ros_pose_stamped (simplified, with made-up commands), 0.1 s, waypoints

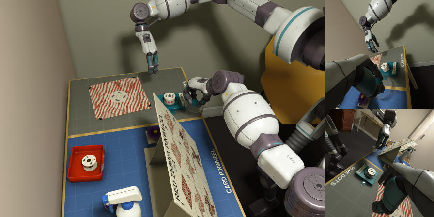R 535 -626 143, -1 0 -100, 24 97 0, 64, tips 22 16 153, 30 101 154, 5 100 154. L 492 -288 148, 2 -16 -99, -24 96 -16, 11, tips 22 -43 153, 30 -75 154, 6 -75 154. Base. Camera 1068 479 986, -35 -65 -68, -88 48 -1
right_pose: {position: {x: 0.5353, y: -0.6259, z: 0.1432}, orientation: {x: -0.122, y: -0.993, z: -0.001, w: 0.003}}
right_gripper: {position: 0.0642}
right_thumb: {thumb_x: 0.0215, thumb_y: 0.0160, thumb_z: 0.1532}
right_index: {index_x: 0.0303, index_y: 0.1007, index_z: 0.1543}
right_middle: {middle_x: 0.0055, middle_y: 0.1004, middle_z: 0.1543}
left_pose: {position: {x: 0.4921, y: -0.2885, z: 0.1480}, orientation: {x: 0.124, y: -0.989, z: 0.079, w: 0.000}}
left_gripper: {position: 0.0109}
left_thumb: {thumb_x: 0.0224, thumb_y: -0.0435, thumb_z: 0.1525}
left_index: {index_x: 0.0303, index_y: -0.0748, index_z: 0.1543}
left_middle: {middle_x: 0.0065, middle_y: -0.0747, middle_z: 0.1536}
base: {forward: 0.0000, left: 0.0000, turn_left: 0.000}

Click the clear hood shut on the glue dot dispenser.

right_pose: {position: {x: 0.5425, y: -0.6722, z: 0.1476}, orientation: {x: -0.131, y: -0.991, z: 0.003, w: 0.004}}
right_gripper: {position: 0.0653}
right_thumb: {thumb_x: 0.0217, thumb_y: 0.0158, thumb_z: 0.1532}
right_index: {index_x: 0.0302, index_y: 0.1015, index_z: 0.1543}
right_middle: {middle_x: 0.0055, middle_y: 0.1005, middle_z: 0.1543}
left_pose: {position: {x: 0.4955, y: -0.3837, z: 0.1635}, orientation: {x: 0.136, y: -0.985, z: 0.104, w: -0.005}}
left_gripper: {position: 0.0000}
left_thumb: {thumb_x: 0.0253, thumb_y: -0.0702, thumb_z: 0.1425}
left_index: {index_x: 0.0292, index_y: -0.0559, index_z: 0.1473}
left_middle: {middle_x: 0.0069, middle_y: -0.0666, middle_z: 0.1504}
base: {forward: -0.0004, left: 0.0003, turn_left: 0.000}
